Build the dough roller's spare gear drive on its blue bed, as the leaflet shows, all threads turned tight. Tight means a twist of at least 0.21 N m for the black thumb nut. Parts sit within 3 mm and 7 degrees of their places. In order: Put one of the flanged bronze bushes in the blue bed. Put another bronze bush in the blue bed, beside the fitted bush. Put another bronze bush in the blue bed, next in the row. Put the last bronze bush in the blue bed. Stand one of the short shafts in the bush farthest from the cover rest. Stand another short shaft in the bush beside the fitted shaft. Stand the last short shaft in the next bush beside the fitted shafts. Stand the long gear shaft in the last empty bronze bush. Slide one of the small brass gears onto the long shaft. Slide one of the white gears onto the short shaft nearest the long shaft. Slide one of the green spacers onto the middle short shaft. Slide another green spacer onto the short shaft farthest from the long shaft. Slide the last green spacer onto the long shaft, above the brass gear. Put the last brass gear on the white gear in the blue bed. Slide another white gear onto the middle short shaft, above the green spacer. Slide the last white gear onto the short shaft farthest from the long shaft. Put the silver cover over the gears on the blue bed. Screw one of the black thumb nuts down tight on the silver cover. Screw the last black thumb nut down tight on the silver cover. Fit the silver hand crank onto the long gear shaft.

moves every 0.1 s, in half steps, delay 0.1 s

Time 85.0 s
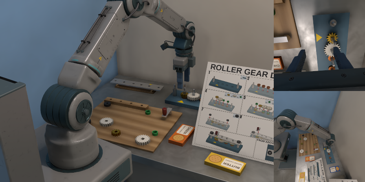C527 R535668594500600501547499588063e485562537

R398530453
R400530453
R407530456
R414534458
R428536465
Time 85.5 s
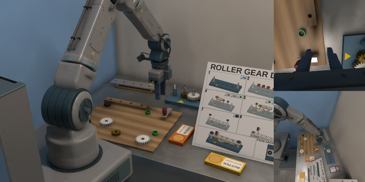C527 R511676582500600500548500588035e474553534

R452536478
R475528489
hold
R499504498
hold
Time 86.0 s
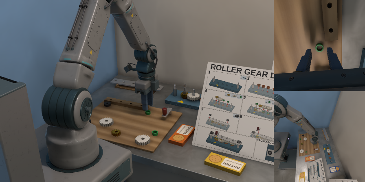C527 R502682578500600500548500588035e472554535

R500500500
R500502500
R500514500
R501528502
R500532503
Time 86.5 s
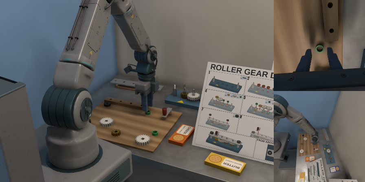C527 R502685578500600500548500588035e473555536

R498528501
R500516500
hold
hold
R500500500500500500474
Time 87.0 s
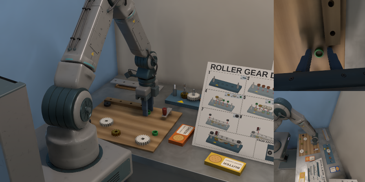C527 R502689579500600500548500588035e474558538

hold
hold
hold
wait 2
R499478498
R503456500
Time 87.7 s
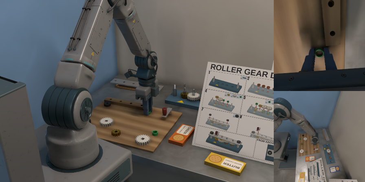C527 R502688579500600500548500588020e473557538

R525440507
R549442514e517484476
R575454523
R587468526
R594480529
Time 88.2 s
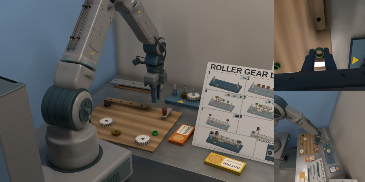C527 R515675583500600500548500588020e477555533

R598484531
R602486530
R605486533
R604486532
R601486531
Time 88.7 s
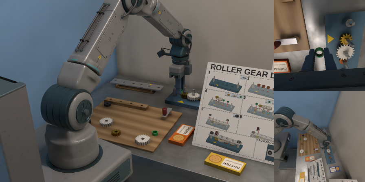C527 R541671591499600500548501588020e490566537

R596492528
R587500526
R564512521
R539518514
R516514506
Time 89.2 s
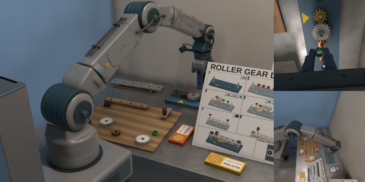C527 R560672596499600500548500588020e501581539

R506506501
hold
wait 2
R498504501
R500508503501500502500
R500514503
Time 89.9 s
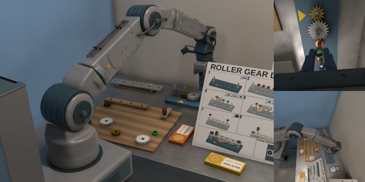C527 R560673597500600500548500588020e502583540

R500516500
R500522500
R500526500
R500532500
R500532500
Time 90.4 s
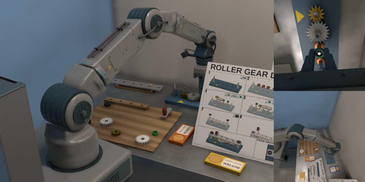C527 R560679597499600501548500588020e503586541

R500530500
R500526500
R500518500
hold
R500502500
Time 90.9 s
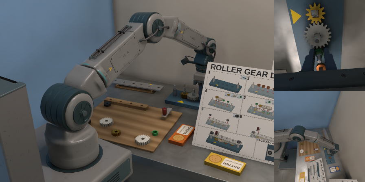C527 R560685597499600501548500588020e504589541

hold
hold
R500502500500500500510
hold
hold
hold
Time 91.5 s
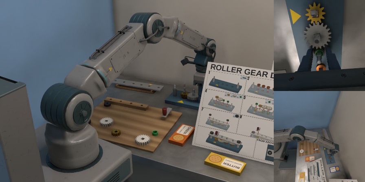C527 R560685597499600501548500588030e504589542

R500488500
R500468500
R500442500
R496420498
R484422484
R464446459
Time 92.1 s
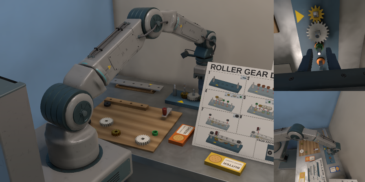C527 R560673597499600501548500588030e501579539

R447472439
R438490434
R436502430
R432508425
R430510422
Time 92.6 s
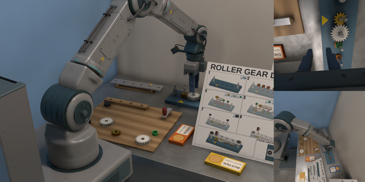C527 R546668581499600501548499588030e491560530

R426510420
R426510420
R426510420
R426510420
R427512422
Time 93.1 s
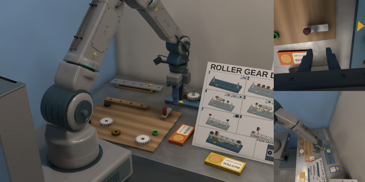C527 R527671561500600501548499588030e482547520

R431512424
R435514429
R439520435
R448534444
R464542459
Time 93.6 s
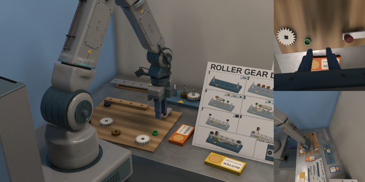C527 R511675543500600501548499588030e477541514

R483544480
R494534495
hold
hold
hold
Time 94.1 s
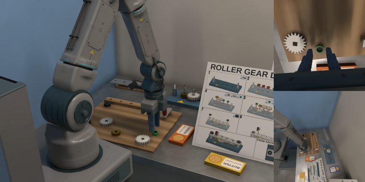C527 R507683539499600500548500588030e481544517

hold
R503514500499500498500
R504526499
R504532499
R503526500
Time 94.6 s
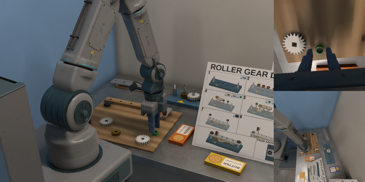C527 R508686539500600500548500588030e483546519

R500516500
hold
hold
R500500500500500500479
R500500500
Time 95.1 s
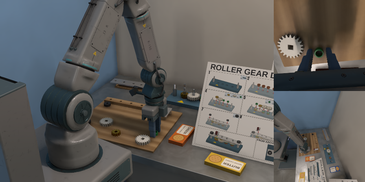C527 R508689539500600500548500588030e484548521

hold
hold
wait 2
R500478500
R501452502
R506428508e461458459
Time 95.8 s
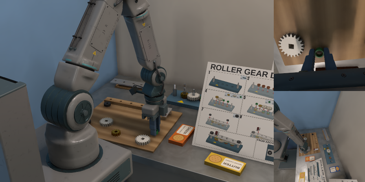C527 R508685539500600500548500588020e481545518

R513420518
R530436542
R544460565
R554482579
R559490583
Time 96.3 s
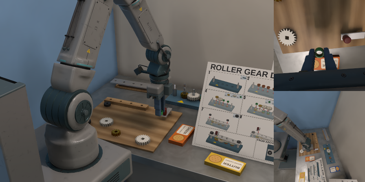C527 R516671551500600500548500588020e477542516

R561494579
R564494577
R568494572
R570494568
R575494564
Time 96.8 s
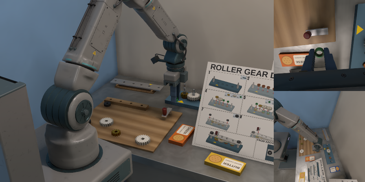C527 R532669570500600500548501588020e485552526

R580494561
R584494553
R587494546
R593494542
R597496539
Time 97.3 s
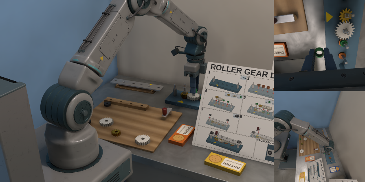C527 R554668584499600500548500588020e496567533

R594504536
R585512533
R558524523
R531532512
R508522504502500499500
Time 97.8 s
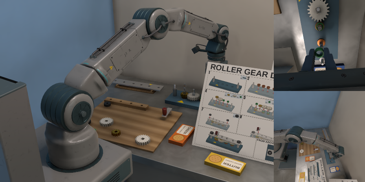C527 R571672590499600500548500588020e508586537

R501508502
hold
hold
R500506500
R500510500
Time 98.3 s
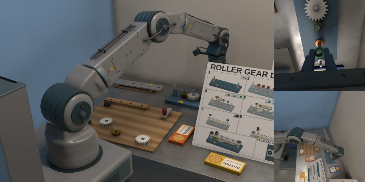C527 R572673591500600501548500588020e508587537

R500514500
R500516500
R498522501
R498528501
R500532500
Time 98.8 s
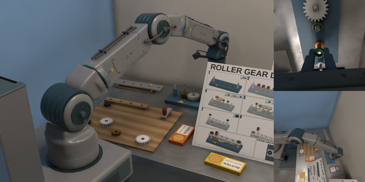C527 R571678591500600500548500588020e509589538

R500532500
R500530500
R500528500
R500516500
R500506500
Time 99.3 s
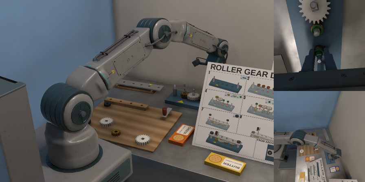C527 R571685591500600500548500588020e509593538

hold
hold
R500502500500500500510
hold
hold
hold
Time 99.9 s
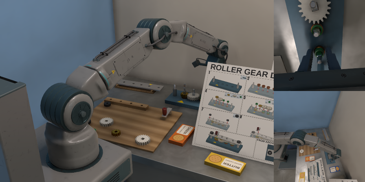C527 R571685591500600500548500588030e509593538

R500486500
R500464500
R496436498
R489416495
R468422486500500500506
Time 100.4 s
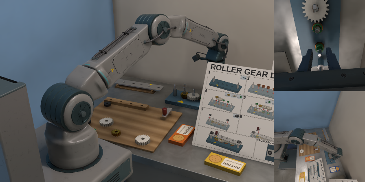C527 R571674591500600501548500588030e507586537

R438448478
R412478469
R402496466
R398504464
R395508462
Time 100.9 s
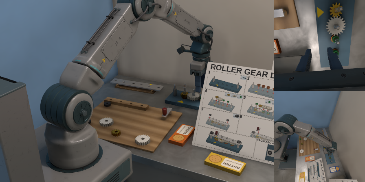C527 R550668583500600501548499588036e494564533

R389508461
R387508458
R388508460
R388510460e450454474
R388510460
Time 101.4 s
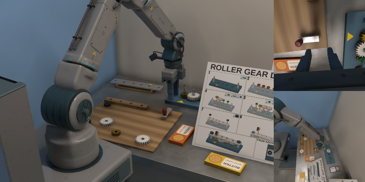C527 R522670573500600501548499588036e479550527

R388510460
R386508461
R386508461
R388510460
R388510460
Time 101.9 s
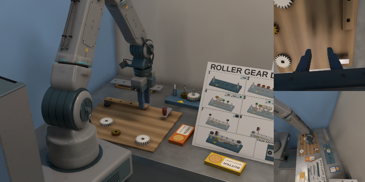C527 R493673563500600501548499588036e465542522

R387510462
R386508461
R391510460
R395510462
R401514465
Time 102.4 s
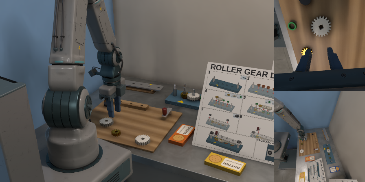C527 R465676553500600500548500588036e452537518

R406520468
R427528473
R454534484
R480530492
hold
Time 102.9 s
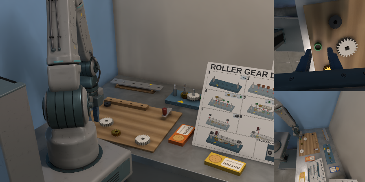C527 R450682547500600500548500588036e444540522

hold
hold
R500500500
R500504500
R500514497
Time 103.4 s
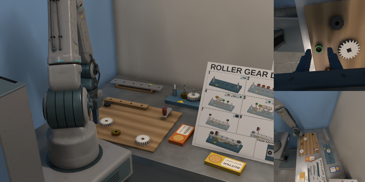C527 R450683547500600500548500587036e445540523

R502526496
R500530497
R502526499
R500516500
hold
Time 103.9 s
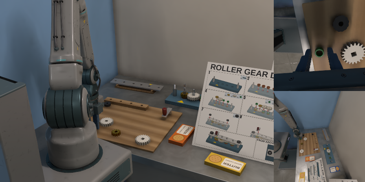C527 R450689547500600500548500588036e446544529

hold
R500498500500500500474
hold
R500500500
hold
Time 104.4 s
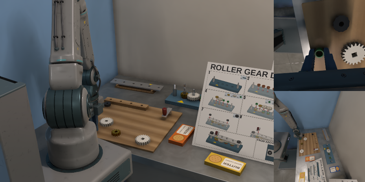C527 R450689547500600500548500588020e446544529

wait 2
R500478500
R504456502
R526442516
R551448530
R571460545
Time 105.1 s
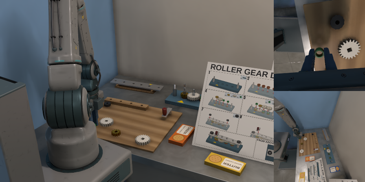C527 R453681549500600500548500588020e446538520

R580472551
R587482553
R591486558e546512516
R593486559
R597484561
